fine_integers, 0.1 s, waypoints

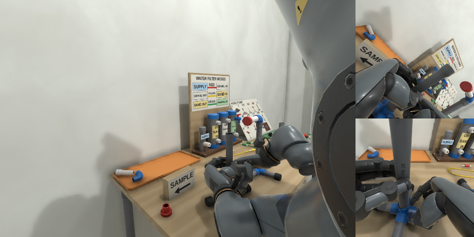R 339 168 33, -21 45 -87, 96 27 -9, 9, tips 17 29 123, 25 64 125, 6 43 74, -13 40 65. L 326 195 122, 75 -67 3, -67 -74 3, 13, tips 19 -32 123, 25 -61 125, 6 -62 124, -14 -43 56. Camera -173 343 351, 99 1 -16, 1 -100 -4
33903,16804,3324,-16371,-20993,-3272,854,1681,2863,12327,2505,6398,12461,560,4338,7356,-1314,4023,6521,32649,19471,12203,17661,-6480,18030,1336,1855,-3167,12273,2480,-6127,12452,560,-6179,12398,-1360,-4323,5612

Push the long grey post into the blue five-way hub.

33977,16867,3403,-16369,-20989,-3262,1019,1687,2811,12326,2573,6661,12473,560,4361,7480,-1333,4044,6610,32684,19429,12463,17746,-6585,18010,67,2587,-7480,9867,2280,-3729,11354,560,-4042,11276,-1339,-4236,5607
